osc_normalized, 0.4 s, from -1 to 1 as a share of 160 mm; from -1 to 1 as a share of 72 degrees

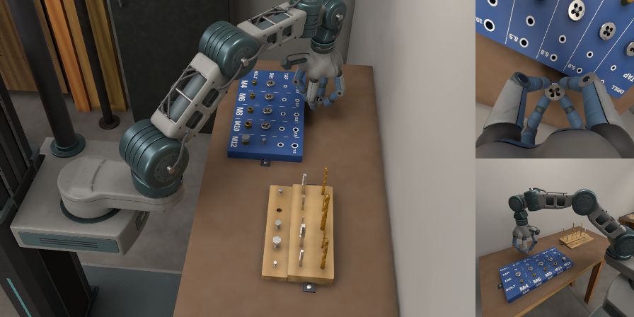R 572 355 62, 1 0 -100, 32 95 0, 32, tips 0 -25 157, 26 0 158, 0 26 158, -26 0 158. Base. Camera 510 -789 980, -9 70 -71, 99 12 -2

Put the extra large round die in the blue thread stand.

[-0.380, -0.428, 0.099, 0.002, 0.004, -0.118, 0.78, 0.000, 0.000, 0.000, 0.000, 0.000, 0.000, 0.000, 0.000, 0.000, 0.000, 0.000, 0.000, 0.000, 0.000, 0.000]
